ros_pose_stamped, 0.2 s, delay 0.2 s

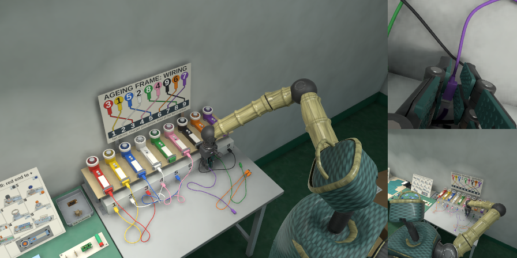R 762 -259 51, 2 -2 -100, 20 98 -1, 15. Camera -10 711 1464, 49 -54 -68, -73 -69 2
pose: {position: {x: 0.7621, y: -0.2590, z: 0.0515}, orientation: {x: 0.103, y: 0.995, z: -0.009, w: 0.012}}
gripper: {position: 0.0149}

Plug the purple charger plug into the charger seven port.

pose: {position: {x: 0.7738, y: -0.2619, z: 0.0503}, orientation: {x: 0.103, y: 0.994, z: -0.010, w: 0.031}}
gripper: {position: 0.0000}
